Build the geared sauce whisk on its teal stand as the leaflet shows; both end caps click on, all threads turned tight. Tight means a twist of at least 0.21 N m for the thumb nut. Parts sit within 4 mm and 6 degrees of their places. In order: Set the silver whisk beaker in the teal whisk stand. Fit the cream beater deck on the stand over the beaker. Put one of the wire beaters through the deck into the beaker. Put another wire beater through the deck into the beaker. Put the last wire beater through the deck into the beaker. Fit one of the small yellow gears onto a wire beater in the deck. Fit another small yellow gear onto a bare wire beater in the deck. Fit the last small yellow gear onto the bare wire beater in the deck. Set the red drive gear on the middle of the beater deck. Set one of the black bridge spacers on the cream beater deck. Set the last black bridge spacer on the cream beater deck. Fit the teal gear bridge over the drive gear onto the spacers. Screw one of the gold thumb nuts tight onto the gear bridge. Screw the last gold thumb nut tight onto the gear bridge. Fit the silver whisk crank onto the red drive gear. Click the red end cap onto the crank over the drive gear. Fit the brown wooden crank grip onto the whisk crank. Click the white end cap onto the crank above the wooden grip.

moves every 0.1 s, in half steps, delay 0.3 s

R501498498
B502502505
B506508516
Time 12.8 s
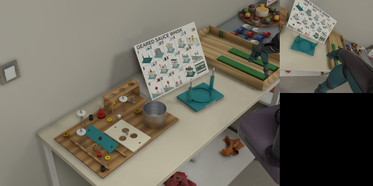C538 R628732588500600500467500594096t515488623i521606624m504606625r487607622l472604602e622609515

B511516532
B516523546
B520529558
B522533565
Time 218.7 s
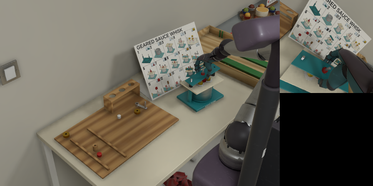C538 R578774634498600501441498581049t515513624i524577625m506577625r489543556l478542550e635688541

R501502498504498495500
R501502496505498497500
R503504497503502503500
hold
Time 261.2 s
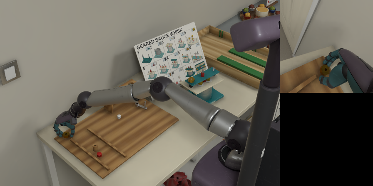C538 R413806562500600500402500518034t515522625i524571626m506572625r490540566l479539560e522724539

Rt500503499i499498499m500499499
Rt501510497i499496498m500497498r500500498l500501498
Rt501517495i499493497m500494497r500500497l501500497
Rt501518495i499492498m500493498r500500497l501500497
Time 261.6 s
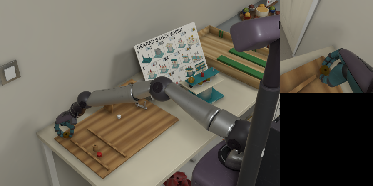C538 R413806562500600500402500518026t515525625i524566626m506567626r490540566l479539560e522724539

R502488501t501516496r500500497l501501497
R504470501r500500497l501500497
R513454504500502500500i498491498m500492497r500500497l500500498
R532444513500504500500r500500497l500500498
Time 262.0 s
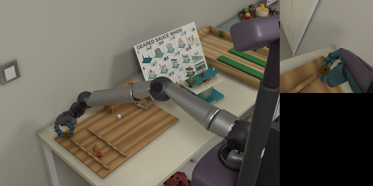C538 R413807562500600500402500518024t515527624i524566625m506567625r490540563l479539557e522724539

R559446526500508500500
R587454541500512500500r500501498l500501498e565420540
R608464550498516499500
R617470555498516499500
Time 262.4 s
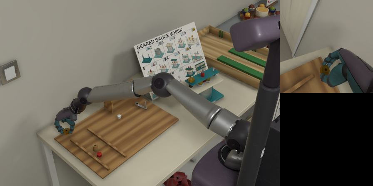C538 R415800563500600500402500519024t515528624i524566625m506567625r490540560l479540554e524718540

R617470555500516500500r500501498l500501499
R617470555500516500500
R617470555501516498500
R619470554499518497500r499502499l500501499
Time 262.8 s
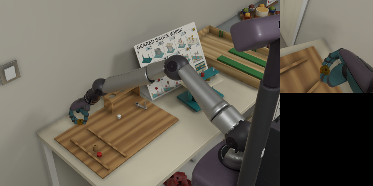C538 R436792572500600500404500529024t515528624i523565626m506567625r490541558l478541552e542699547

R617470555500518500500
R617470555500516500500
R617470555500516500500
R617470553498516499500e585468505
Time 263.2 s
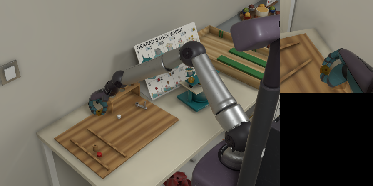C538 R457787582500600500408500540024t515528624i523565626m506567625r490542556l478542551e556686548

R617470553498516499500e585472503
R617470555501516498500e586476501
R615470555501518498500e583476498
R617470555500518500500e582480495
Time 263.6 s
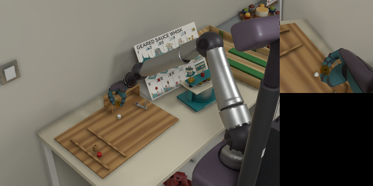C538 R476782591500600500412500548024t515528624i523565626m506567625r490543556l478542551e567680548

R617470553500516500500
R617470553500516500500
R615470555500516500500
R615470555500516500500
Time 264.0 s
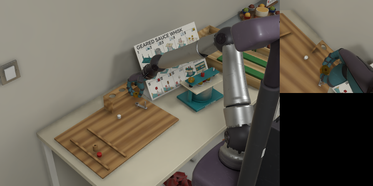C538 R497777601500600500418500557024t515528624i523565626m506567625r490543556l478542551e583676548

R615472553500516500500
R615472553500518500500
R615470553500518500500
R615470555500518500500e566508486
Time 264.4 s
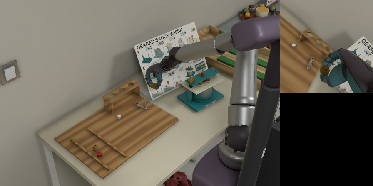C538 R519772611500600500424500566024t515528624i523565626m506567625r490543556l478542551e598674545

R615470555500516500500
R617472553501516498500
R617470553501516498500
R615470553500516500500
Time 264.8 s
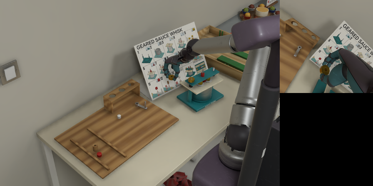C538 R540767621500600500432500574024t515528624i523565626m506567625r490543556l478542551e610673542

R615470553500518500500
R615470553500518500500
R610472551500518500500
R603476547500520500500e529518501
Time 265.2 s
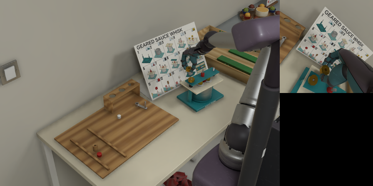C538 R562762631500600500440500580024t515528624i523565626m506567625r490543556l478542551e620676539

R590494540501516498500
R575522533501510498500
R552542521
R528546511
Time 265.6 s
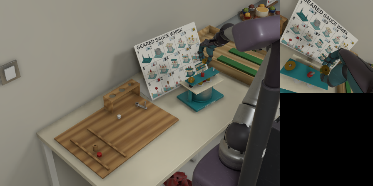C538 R583757641500600500450500587024t515528624i523565626m506567625r490543556l478542551e627679538

R510534501
R501518498
hold
hold
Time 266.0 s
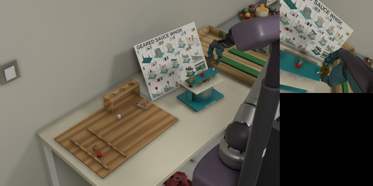C538 R594763646500600500454501589024t515528624i523565626m506567625r490543556l478542551e631684541

hold
hold
hold
hold
R497498495
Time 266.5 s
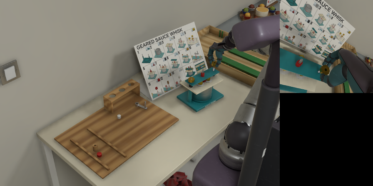C538 R594766646501600500454500589024t515528624i523565626m506567625r490543556l478542551e631685542

hold
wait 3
R499500497t500515496i500492498
R499504497
R499506497499500502500
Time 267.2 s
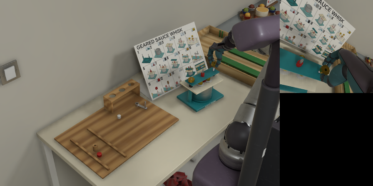C538 R593766645501600500454500589024t515528624i523565626m506567625r490543556l478542551e631685542

R501506498
R501506498
R501506498
R499508497
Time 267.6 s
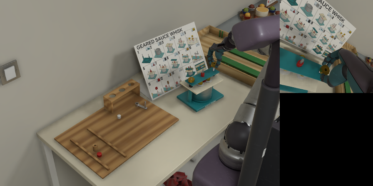C538 R593767645500600500454500589023t515528624i525565625m507567625r490543556l478542551e631685542

R499508497
R499510497
R499510497
R499510496
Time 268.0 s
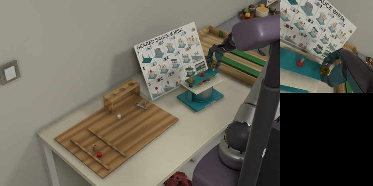C538 R593769646500600500454500589023t515528624i525565625m507567625r490543556l478542551e631686543

R499510496
R499510496t502515496
R499510496
R499510496
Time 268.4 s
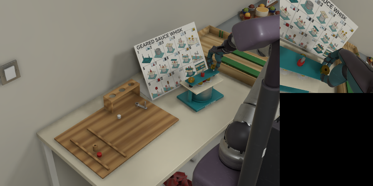C538 R593771646500600500454500589023t514528624i525565625m507567625r490543556l478542551e631687543

R499508496
R499498497
R499496496500500500500
Rt503515496i498493498
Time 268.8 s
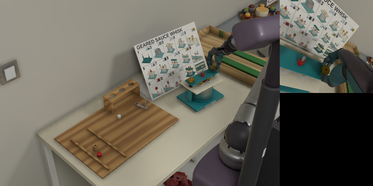C538 R593772646500600500454500589023t514528624i525565625m507568625r490543556l478542551e631688544

R499498496
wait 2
R499498496500502500500
R499498496500516500500
R499500496499532497500t504515496m499491497
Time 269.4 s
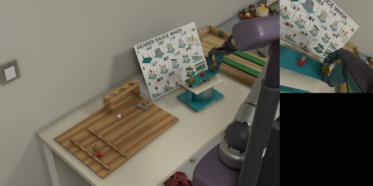C538 R593772646499600500454500589023t514528624i524565625m506568625r490543556l478542551e631688544

R497500495499556497500
R497500495499574497500
R497500495500588500500
R497500495500594500500
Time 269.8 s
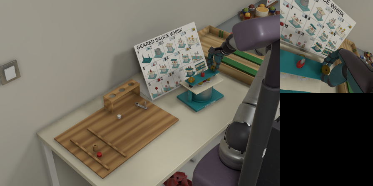C538 R593772646500600500466500594023t515528624i524565625m506568625r490543556l478542551e628685543

R499500496500598500500
R499498496501598498500e348506509
R497498495501586498500t503513496i498491497
R497498495501568498500
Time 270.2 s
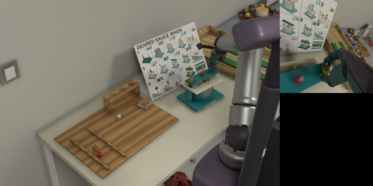C538 R593772646499600499519501598023t515529624i524565625m505568625r490543556l478542551e600673544

R497498495501542498500
hold
hold
hold
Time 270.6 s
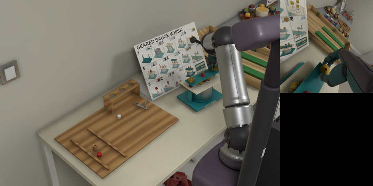C538 R593772646500600500564500577023t517529624i524566625m505568625r490543556l478542551e578675546

Rt500510498i499492498m500493498
R501496496t500503499i500497499m500498499
R515496494500496500500t500499500i500501500m500501500
R527496496500490500500t500497500i500503500m500503500
R514496515500486500500t499496500i499505500m500505500
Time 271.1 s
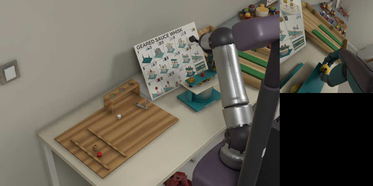C538 R593772646500600500568500574023t517529624i525566625m505568625r490543556l478542551e576676546

R493496540500484500500t498493500i499507500r500498504l501498503
R486498556500484500500t497496499i499505500m501503500r500499504l501497504
R498498558502484501500t499499499r500498507l500499504
R519498544502484501500t500504499r500500504l500499502
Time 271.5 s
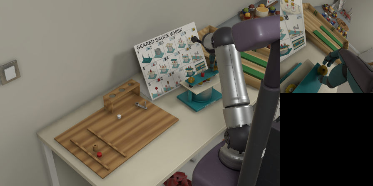C538 R595772647500600500563500578036t516520625i524571625m505572625r490543556l478542551e578675547

R534496524502484501500t499507500r500500504l500500502
R542496493502484501500t498508500r500500502
R543496466500484500500t494508500r500500502l501500502
R532498443501484498500t490505500r500500502
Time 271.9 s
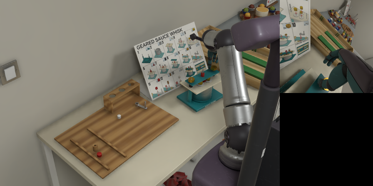C538 R595772657500600499553501585045t519514624i524575625m506574625r490541563l478540556e584681552

R509502434498484499500t487495501l501500502
R484504446500482500500t488487502r500499501
R471500474500482500500t494486501
R461498508500484500500t501494500l500499501
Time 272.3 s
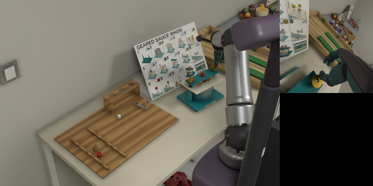C538 R601772650500600500546500589028t514531623i524575625m506574625r490541565l479540558e588675547

R454498531500484500500t505498500
R462498546500484500500
R481498551502484501500t506504500
R506498546502486501500t505508500
